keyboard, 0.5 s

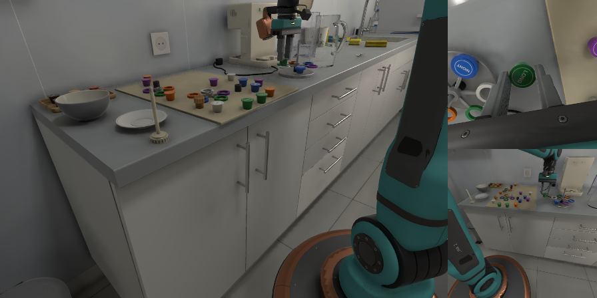R 210 145 953, 0 100 -1, -74 -1 -68, 33. Camera 1085, -1 47 88, 100 3 0

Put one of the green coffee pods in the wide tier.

> d19 f2 w97 x3
